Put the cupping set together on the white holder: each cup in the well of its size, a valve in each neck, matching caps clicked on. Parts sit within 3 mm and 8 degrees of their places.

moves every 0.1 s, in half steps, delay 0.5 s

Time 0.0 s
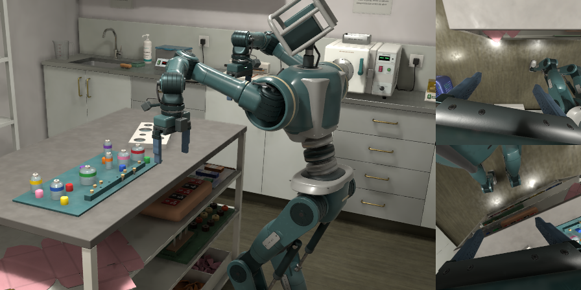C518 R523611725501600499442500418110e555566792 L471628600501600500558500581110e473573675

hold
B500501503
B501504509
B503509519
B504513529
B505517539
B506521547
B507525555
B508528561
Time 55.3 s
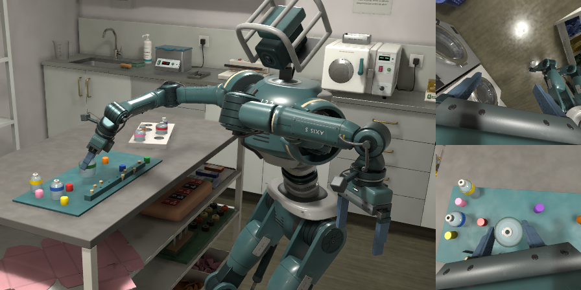C518 R393657655450587502504500600056e458608719 L578628486500600501461500592110e515573528

R509460542500508500500
R517462570500514500500
R521470593500516500500e541476561
R523480605500518500500
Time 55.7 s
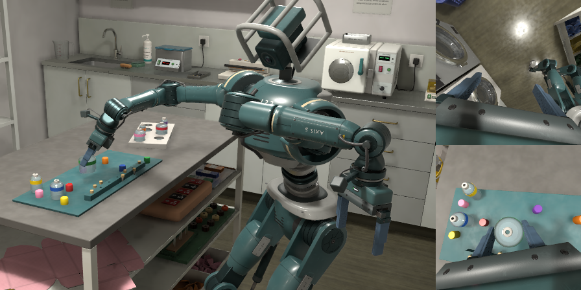C518 R393656655450587502504500600056e458608719 L578628486500600501461500592110e515573528

R524488611500520500500
R526494612500522500500
R526498612500520500500
R524500611500520498500
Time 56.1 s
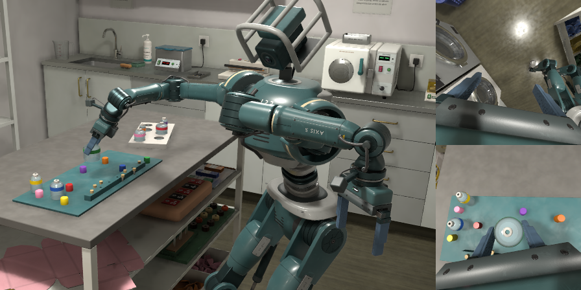C518 R395647666450586506511500599056e461605725 L578628486500600501461500592110e515573528

R524500611500520498500
R526500612500520500500
R526500612500520500500
R526500612500520500500
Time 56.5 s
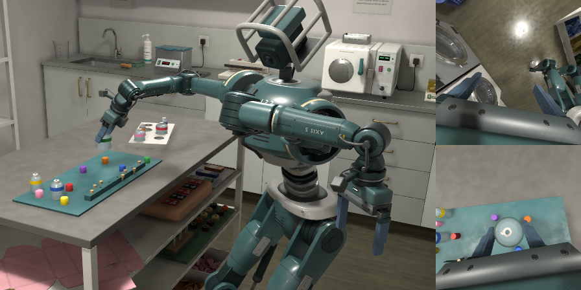C518 R401645690451586513526501597056e473601739 L578628486500600501461500592110e515573528

R526500612500522500500
R526500612500522500500
R526500612502520500500
R526500612502520500500e548494514
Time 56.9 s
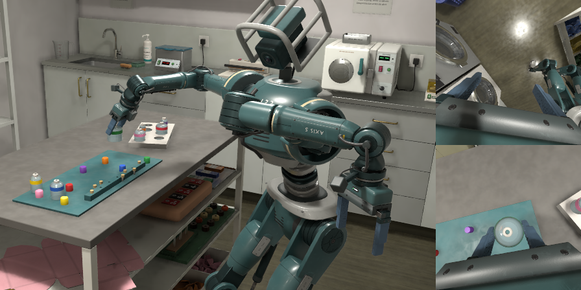C518 R406645714454587520540501592056e488599749 L578628486500600501461500592110e515573528

R526500612500520500500e545498511
R527500610500520500500e537496508
R527500610500520500500e536492506
R529502610500520500500e528494505
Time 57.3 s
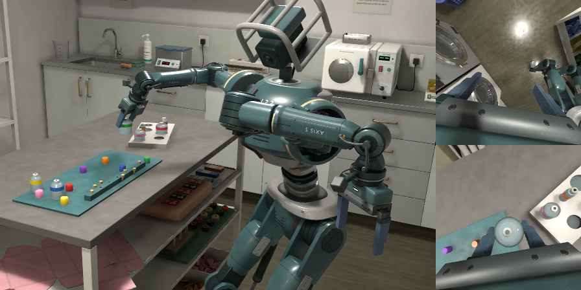C518 R411645738458587526554501584056e501595755 L578628486500600501461500592110e515573528

R527502610500520500500e520500503
R526504603500520500500
R523510593502518500500
R520512578502514500500
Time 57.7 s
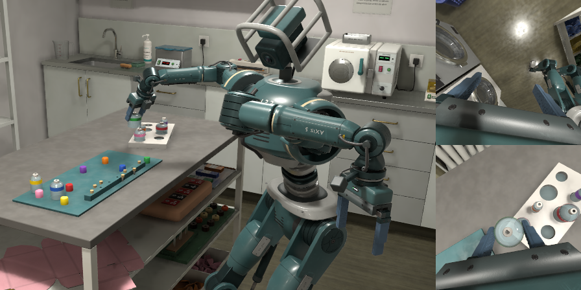C518 R417645761462586533566501576056e511594758 L578628486500600500461500592110e515573528

R516514561500510500500
R511518546500508500500
R507528530502506500500
R503536517502504500500
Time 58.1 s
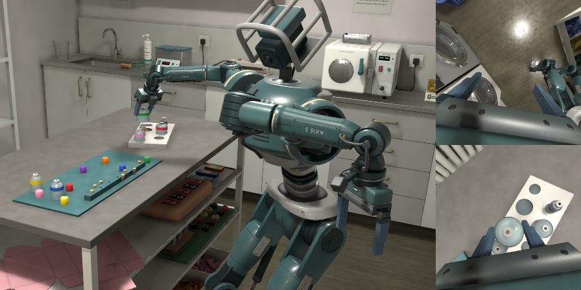C518 R422646784467587537576501565056e515594758 L578628486500600501461500592110e515573528

R501540506
R500540500
R500532500
R500518500
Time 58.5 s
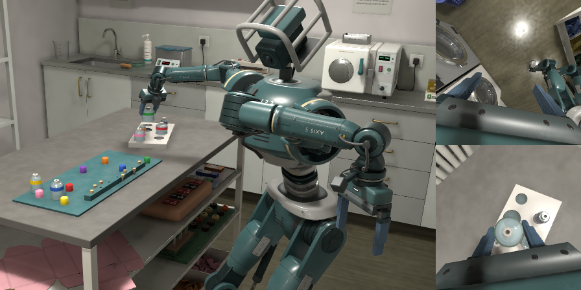C518 R425650797470587540581501559056e515593758 L578628486500600501461500592110e515573528

R500508500
R500504500
hold
hold
